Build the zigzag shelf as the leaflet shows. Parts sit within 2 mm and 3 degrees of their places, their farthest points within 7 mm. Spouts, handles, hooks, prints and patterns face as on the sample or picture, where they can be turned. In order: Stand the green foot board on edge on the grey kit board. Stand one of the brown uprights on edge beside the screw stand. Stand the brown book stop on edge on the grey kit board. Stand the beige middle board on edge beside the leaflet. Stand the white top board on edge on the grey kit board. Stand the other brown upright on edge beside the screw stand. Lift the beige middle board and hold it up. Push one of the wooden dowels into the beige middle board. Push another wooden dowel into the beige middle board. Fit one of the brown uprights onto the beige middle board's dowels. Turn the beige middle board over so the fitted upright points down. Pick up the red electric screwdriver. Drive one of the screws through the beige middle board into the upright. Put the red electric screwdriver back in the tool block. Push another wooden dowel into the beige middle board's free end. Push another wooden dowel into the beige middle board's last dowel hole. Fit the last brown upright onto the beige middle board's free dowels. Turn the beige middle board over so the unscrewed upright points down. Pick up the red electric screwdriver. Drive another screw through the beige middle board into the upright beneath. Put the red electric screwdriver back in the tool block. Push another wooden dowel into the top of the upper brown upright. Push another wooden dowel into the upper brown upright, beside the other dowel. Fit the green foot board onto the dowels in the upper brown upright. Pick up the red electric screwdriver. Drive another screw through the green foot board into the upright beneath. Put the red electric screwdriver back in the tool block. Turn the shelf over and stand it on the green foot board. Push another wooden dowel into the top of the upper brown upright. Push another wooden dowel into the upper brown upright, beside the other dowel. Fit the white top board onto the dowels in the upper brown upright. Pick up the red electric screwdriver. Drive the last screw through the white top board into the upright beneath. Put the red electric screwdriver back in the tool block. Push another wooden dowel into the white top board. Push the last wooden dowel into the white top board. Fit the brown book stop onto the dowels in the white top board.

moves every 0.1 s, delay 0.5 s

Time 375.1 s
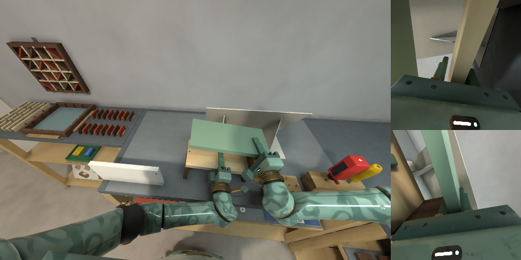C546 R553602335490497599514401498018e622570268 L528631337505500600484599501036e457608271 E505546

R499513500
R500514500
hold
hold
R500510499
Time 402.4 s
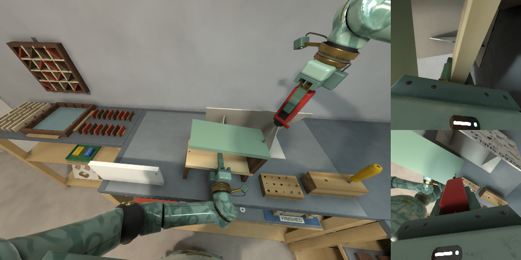C546 R570564334486599501580511560042e620520275 L528631337505500600485599501018e457608271 E505546

R499510500
hold
hold
R499510500
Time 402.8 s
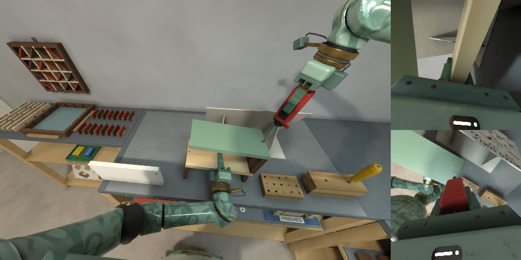C546 R569564334486599501580510560042e620520275 L528631337505500600485599501018e457608271 E505546

hold
R499511500
hold
hold
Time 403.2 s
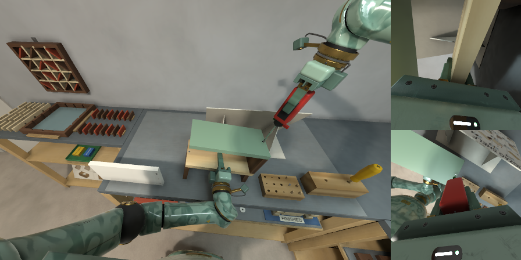C546 R569564334486599501580511560042e620521275 L528631337505500600485599501018e457608271 E505546

R499510500
hold
hold
hold
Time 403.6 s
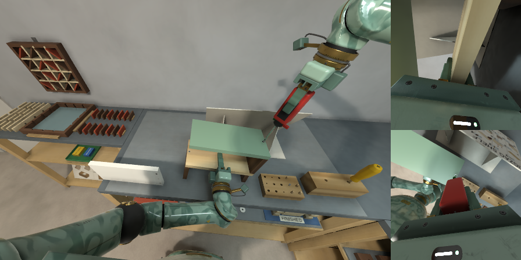C546 R569564334486599501579511560042e621521275 L528631337505500600485599501018e457608271 E505546

R499505500
R500500499
R501490499
R503479499
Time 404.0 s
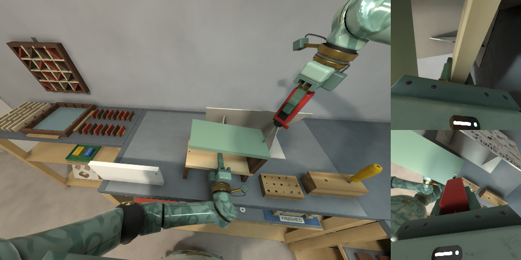C546 R569564334486599501580511560042e621521275 L528631337505500600485599501018e457608271 E505546

R503474498
R502475498
R501485499
hold
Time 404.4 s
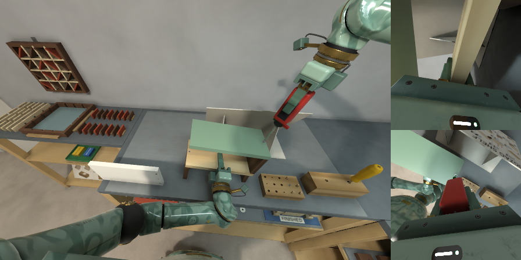C546 R570563333486599501580511558042e620520274 L528630336505500600485599501018e456608271 E505546

R500499500
hold
R500499499
R499505499
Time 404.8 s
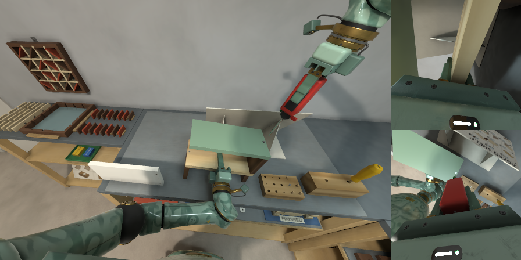C546 R571554333486599501581511558042e619515274 L528631337505500600485599501018e457608271 E505546

R498512499
R497518500
R497518500
R498513499
R499507499
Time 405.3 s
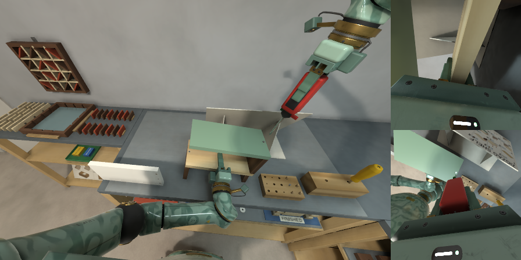C546 R571555333486599501581511558042e619516274 L528631337505500600485599501018e456608271 E505546

R499504499
R499503499
R499502499
R499502499
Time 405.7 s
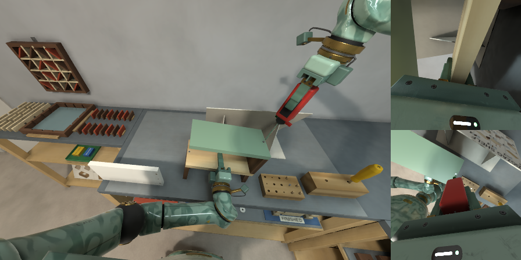C546 R570563333486599501580511558042e620520274 L528631336505500600485599501018e456608271 E505546

hold
hold
R499502499
R499505499
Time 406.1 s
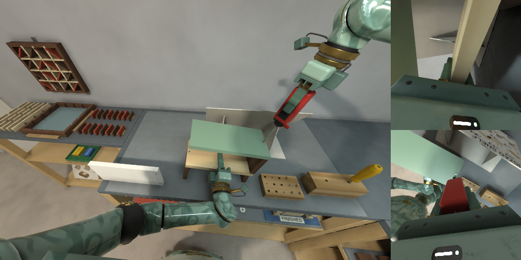C546 R570564333486599501580511559042e621521275 L528631337505500600485599501018e456608271 E505546

R499507499
R499508500
R499509500
R499510500
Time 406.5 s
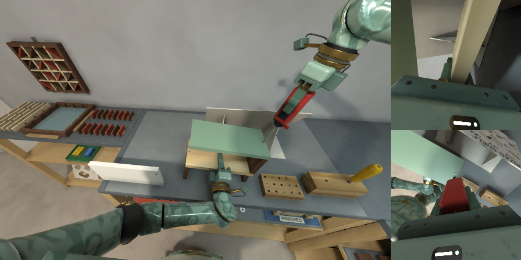C546 R569564334486599501580511559042e621521275 L528631337505500600485599501018e456608271 E505546

hold
hold
hold
hold
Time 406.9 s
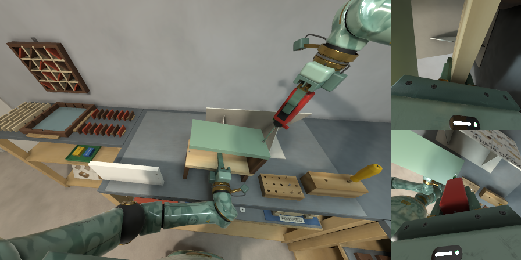C546 R569565334486599502580511559042e621521275 L528631337505500600485599501018e457608271 E505546

hold
R498510500
hold
hold
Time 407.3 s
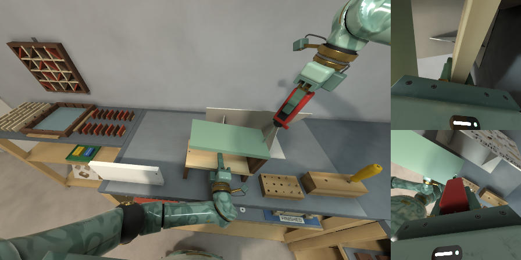C546 R569565334486599502580511560042e621521275 L528631337505500600485599501018e457608271 E505546

R499510500
hold
hold
R499510500
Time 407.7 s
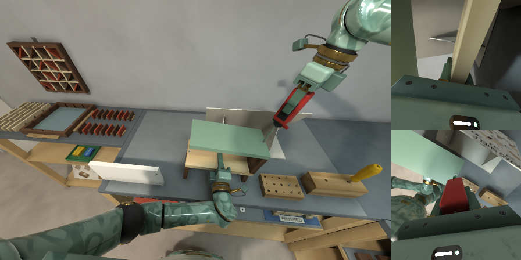C546 R569565334486599502580510560042e621521275 L528631337505500600485599501018e457608271 E505546

hold
R499510500
hold
hold
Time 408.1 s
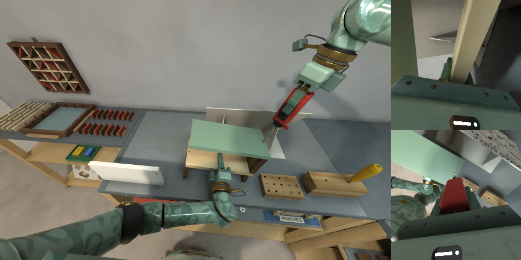C546 R569565334486599502580511560042e621521275 L528631337505500600485599501018e457608271 E505546

R499511500
hold
R499510500
hold
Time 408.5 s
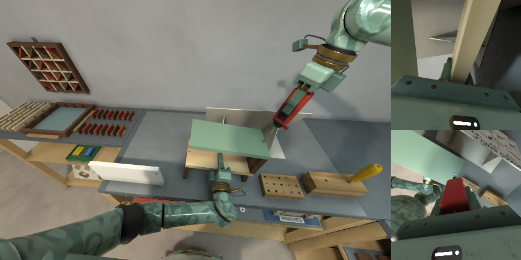C546 R569565334486599501579511560042e621521275 L528631337505500600485599501018e457608271 E505546

hold
hold
hold
hold
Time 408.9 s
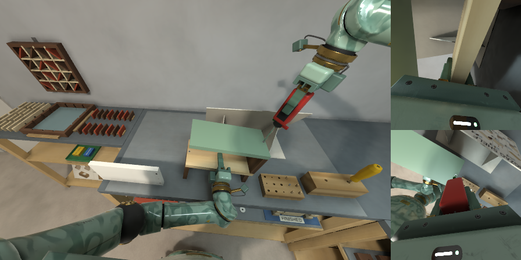C546 R569565334486599502579511560042e621521275 L528631337505500600485599501018e457608271 E505546

hold
R499511500
hold
R499510500
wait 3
R499506500
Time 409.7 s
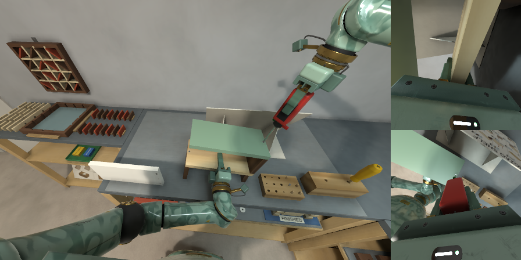C546 R569565334486599501580511560042e621521275 L528631337505500600485599501018e457608271 E505546

R500501500
R501491499
R503480499
R503474498
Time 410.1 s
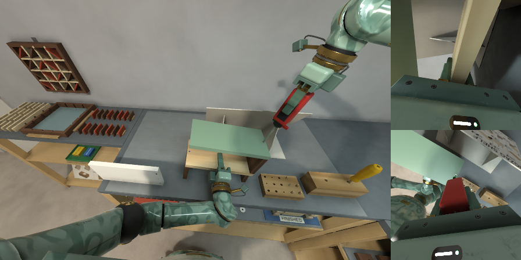C546 R569565334486599501579511560042e621521275 L528631337505500600485599501018e457608271 E505546

R503475499
R501484499
hold
hold
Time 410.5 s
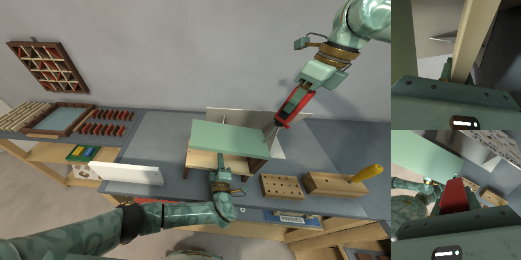C546 R570560333485599501580511558042e620519274 L528631337505500600485599501018e456608271 E505546

hold
R506503497500502499500
R513508495500504499500
R524515491499508499500
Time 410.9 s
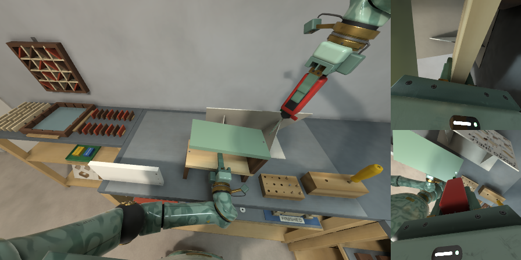C546 R571555333486599501581511558042e619516274 L528631337505500600485599501018e456608271 E505546

R534520488499511498500
R542525486498513498500
R545528484498515498500
R547530484498515497500
R547530484499515497500
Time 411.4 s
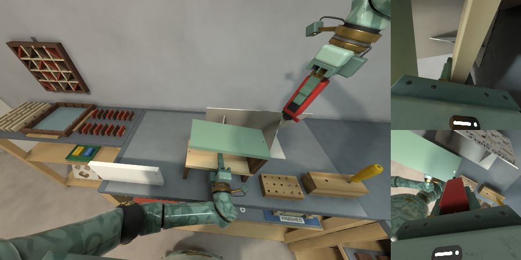C546 R575558332487599501583510555042e623518271 L528631337505500600485599501018e457608271 E505546

R547530483499515497500
R547530483499516497500
R547529484499516497500
R546529485500515497500
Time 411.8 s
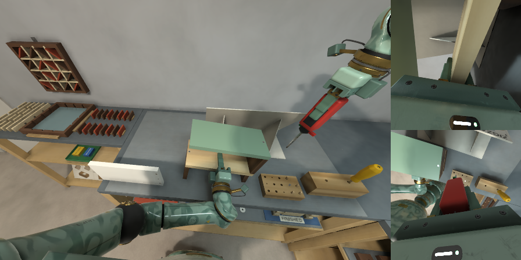C546 R595571326491600501594508534042e632526259 L527631337505500600485599501018e456608271 E505546

R543527485500514498500
R538523486500512498500
R528516490500509498500
R517510494500506498500
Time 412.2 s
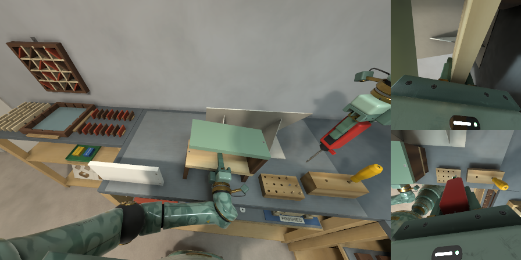C546 R613582320495600502599505515042e637533248 L527631337505500600485599501018e456608271 E505546

R508504497500503499500
hold
hold
hold
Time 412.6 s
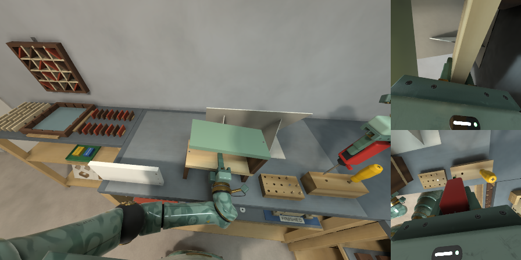C546 R631594314498600502600502496042e639538240 L527631337505500600485599501018e456608271 E505546

hold
hold
hold
R498502501499500500500
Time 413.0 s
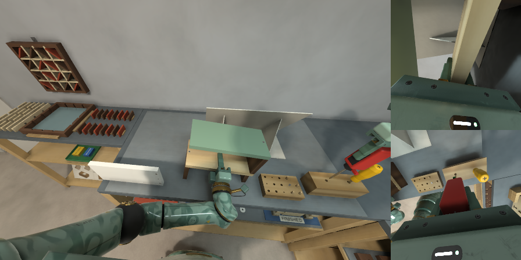C546 R634596313500600502600501492042e639538239 L528631337505500600485599501018e456608271 E505546

R497506502
R498509501499500499500
R499509500499500499500
R499507500
R499505500
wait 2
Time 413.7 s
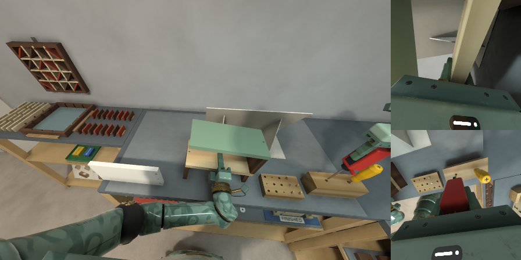C546 R634599314500600500600500492042e639538241 L528631337505500600485599501018e456608271 E505546

hold
hold
R500506500
R500514500
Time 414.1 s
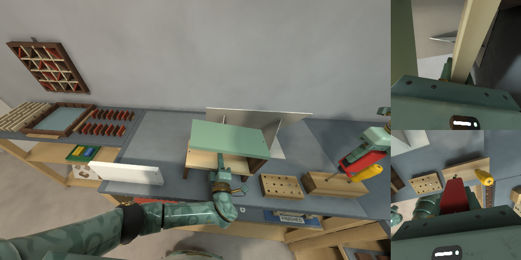C546 R633602314500600500600500492042e639539241 L527631337505500600485599501018e456608271 E505546

R500521500
R500523500
R500521500
R499517499
R499510499
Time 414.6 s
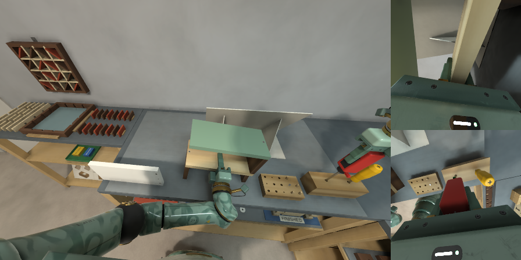C546 R634605314500600500600500492042e639539242 L528631337505500600485599501018e456608271 E505546

R500506500e500498502
R500502500
hold
hold
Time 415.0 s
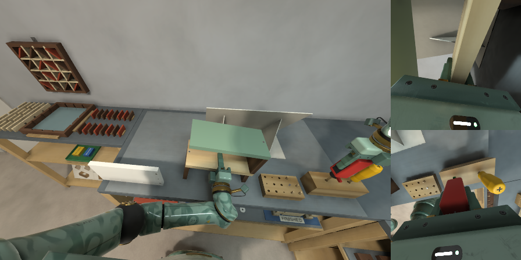C546 R633614314500600500600500492042e639541243 L527631337505500600485599501018e456608271 E505546

hold
R500499500
hold
hold
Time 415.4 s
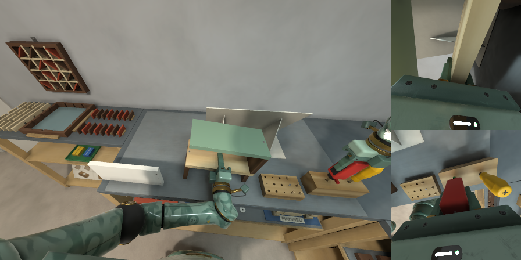C546 R634615314500600500600500492042e639540244 L528630337505500600485599501018e456608271 E505546

hold
R500498500
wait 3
R499499500500500500518
hold
R500500499
hold
R500500499
hold
hold
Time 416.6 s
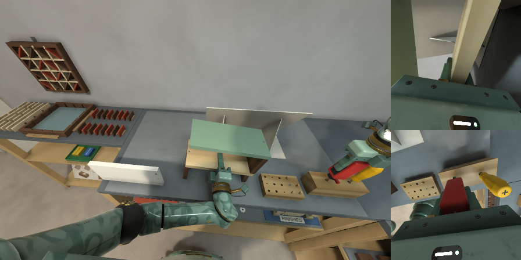C546 R633615314500600500600500492060e639540244 L527630337505500600485599501018e456608271 E505546

R500494499 L499496500
R499487499 L499491500500500502500
R499474499 L498481500501500506500
R499464499 L497470500502500509500
R495458499 L495459500503500513500
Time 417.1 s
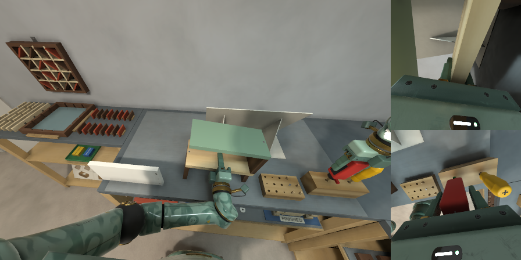C546 R634615314500600500600500492060e639540244 L528630336505500600485599501018e456608271 E505546

R489457500 L493454500503500517500
R479464503 L491453501504500520500e486491518
R467475505500499500466 L491454501504500520500e488489520
R458489507 L491457501503500521500e490488518
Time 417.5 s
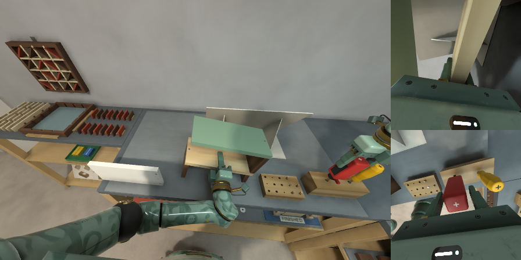C546 R633603314500600500600500492060e639539242 L526623337505502600473596500018e453608272 E505546

R454501508500499500469 L491462501503500521500e491488516
R459516506 L492472501504500521500
R467529505500500500500 L492482501504500521500
R478541503 L493490500503500521500
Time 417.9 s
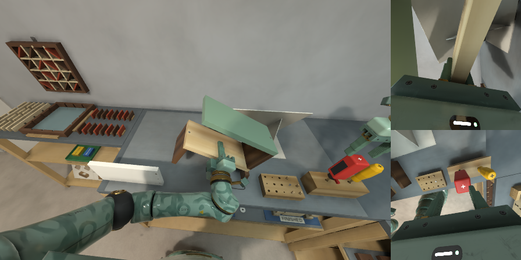C546 R625591315500600500600500492048e639536243 L523607337505501600447585502018e448604279 E505546

R486549502500500500500e496510513 L493494500503500521500
R489554501 L494497500503500521500
R490554502 L493496501503500521500
R491551501 L493497501502500521500
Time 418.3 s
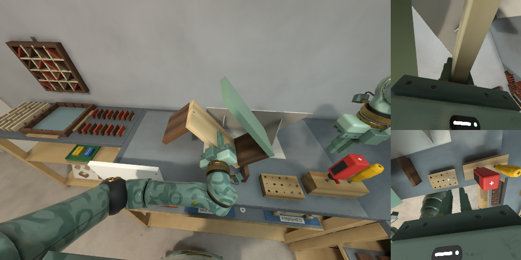C546 R608597318500600500600500493017e636535251 L520596338506501600420560504018e444599286 E505546

R493545501 L493496501502499521500e495491510
R495533500 L493497500503500520500e496490510
R497521500 L493497500503500520500e494490509
R498509500 L493496500503500521500
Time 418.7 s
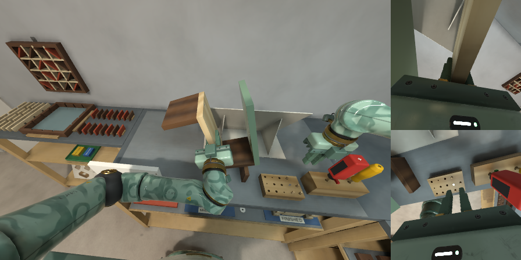C546 R602619319500600499600500493017e634541258 L517595338507501600404527506018e441596289 E505546

R499503499 L493496500503500521500
L493497500503500521500
L493497500503500521500
L493496501503500521500
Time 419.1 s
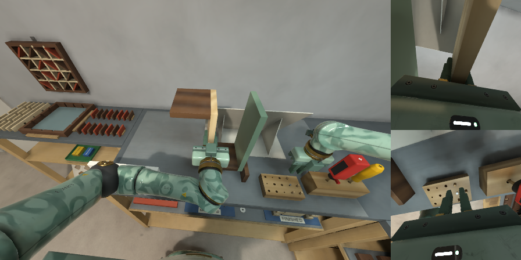C546 R599634320500600500600500493017e631546262 L514595338507501600401492507018e438592293 E505546

L494496501503500520500
L494496500503500520500e497488508
L493498500503500521500e497488508
L492500501503500522500e496489507
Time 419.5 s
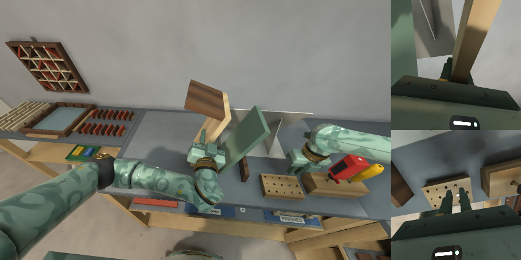C546 R599635320500600500600500493017e631547262 L511595339507501600412452507018e436587297 E505546

L492504501503500521500e497491505
L492509500503500521500e498492504
L491515500503500522500
L490520501503500522500
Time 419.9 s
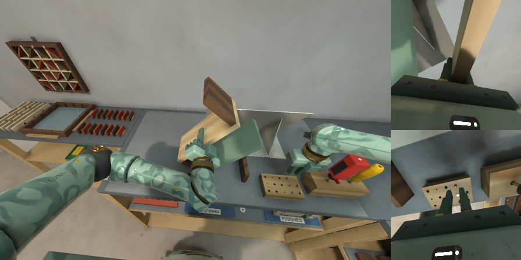C546 R599635320500600500600500493017e631547262 L509595339508501600431428506018e434582300 E505546

L490522501502500520500
L490523501502500520500
R500499499 L491522500502500519500
L493519500502500515500
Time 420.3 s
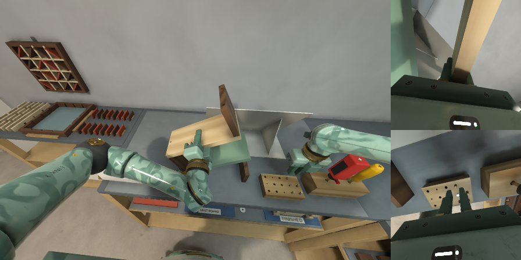C546 R599635320500600500600500493017e631547262 L506600340508500600461408503018e433579302 E505546

L495515500501499509500
L498510500501499504500
L499505499501500501500
hold
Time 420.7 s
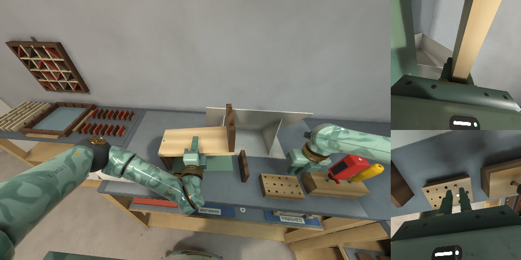C546 R599635320500600500600500493017e631547262 L501611341509500600491400501018e433578302 E505546

hold
L500497499
hold
L500497499501500501500
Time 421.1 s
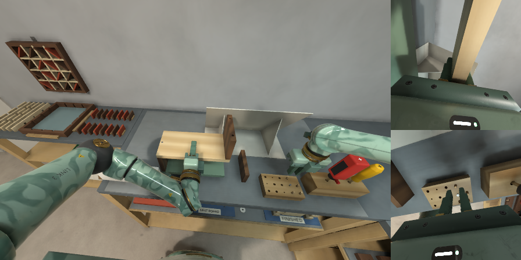C546 R599635320500600500600500493017e631547262 L500617341508501600500400500018e435580302 E505546

hold
L500498499
L500501499502500500500
L500503499
L500503499
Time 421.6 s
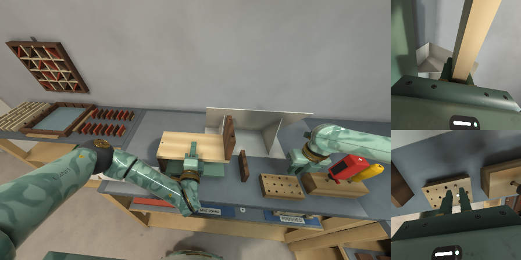C546 R599635320500600500600500493017e631547262 L500617341508501600501400501018e435580302 E505546

L500502499
L500502499
L500502499
L500502499
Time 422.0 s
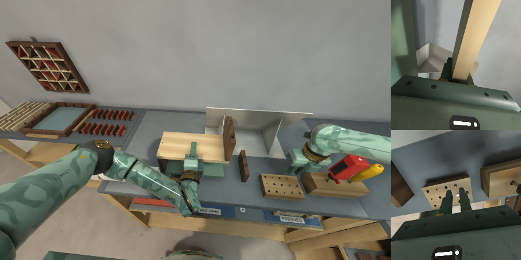C546 R599635320500600500600500493017e631547262 L500619341508500600501400500018e435580301 E505546

L499504499
L499504499e504500500
L500497499501500500500
hold
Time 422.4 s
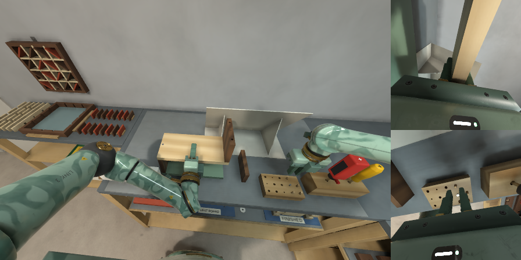C546 R599635320500600500600500493017e632547262 L500621341508500600500400500018e436581301 E505546

L500498499501500501500
hold
hold
hold
